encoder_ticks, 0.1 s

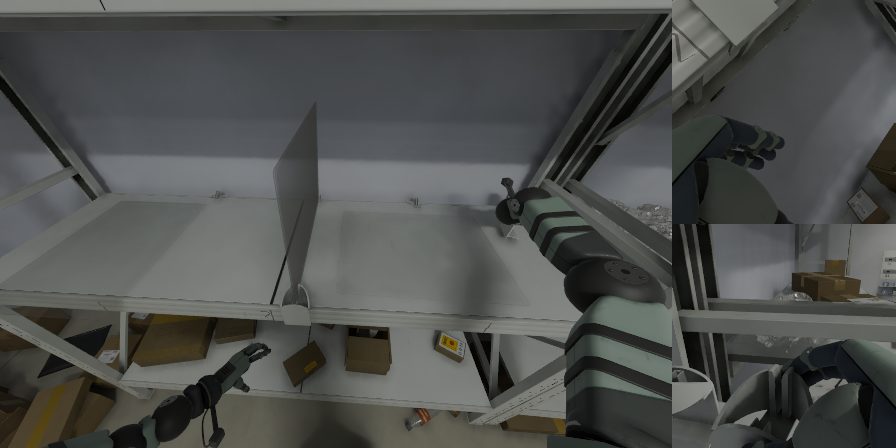R joints 102 49 70 42 51 45 17, 637 -654 1137, 69 -39 -60, -38 -91 16, 46, tips 12 10 104, 20 70 105, 5 67 105, -9 35 47. L joints 56 73 63 119 -25 7 -116, 385 182 852, 25 -36 -90, -75 51 -42, 81, tips 12 11 103, 18 -89 104, 4 -90 105, -10 -90 103. Torso joints 802. Base. Head -6 39. Camera 140 -10 1547, 77 -8 -63, -10 -99 0
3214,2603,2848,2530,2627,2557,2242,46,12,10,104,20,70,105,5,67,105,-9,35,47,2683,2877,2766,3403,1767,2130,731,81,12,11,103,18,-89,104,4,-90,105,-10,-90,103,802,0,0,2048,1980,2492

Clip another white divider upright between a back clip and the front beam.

3233,2595,2850,2515,2638,2552,2228,31,15,46,94,18,51,101,4,49,99,-9,35,47,2683,2877,2766,3403,1767,2130,731,81,13,10,103,17,-89,104,3,-89,105,-10,-90,103,802,0,0,2048,1981,2492
